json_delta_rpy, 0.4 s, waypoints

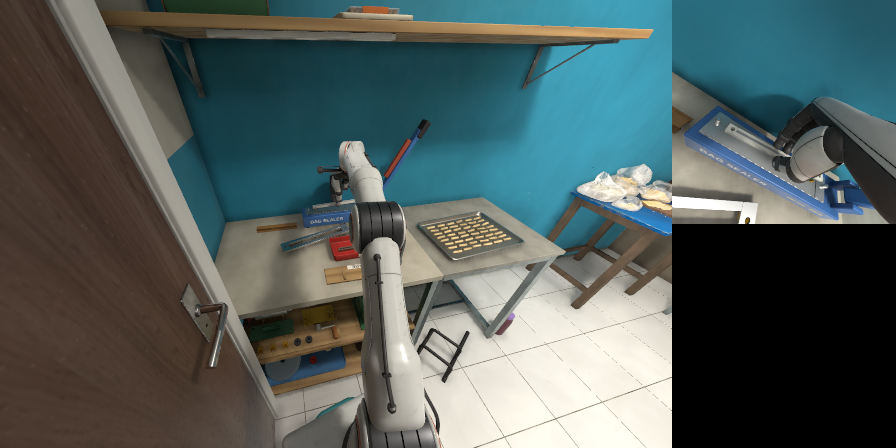R 840 -241 904, 0 1 -100, 98 -20 0, 10, tips 21 49 176, 33 79 178, 9 81 178, -14 61 79, -31 59 72. Camera 23 120 1423, 74 -32 -59, -40 -92 0

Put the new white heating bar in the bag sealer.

{"arm": {"position": {"x": -0.8, "y": 0.2, "z": 0.1}, "rotation": {"roll": 0.1, "pitch": 0.1, "yaw": -1.3}, "grip": 0.00, "thumb": {"thumb_x": 2.3, "thumb_y": 19.6, "thumb_z": -6.6}, "index": {"index_x": -2.3, "index_y": -11.8, "index_z": -4.2}, "middle": {"middle_x": -1.1, "middle_y": -8.0, "middle_z": -3.9}, "ring": {"ring_x": -0.4, "ring_y": -0.3, "ring_z": 0.2}, "little": {"little_x": 0.6, "little_y": 0.0, "little_z": 0.1}}}
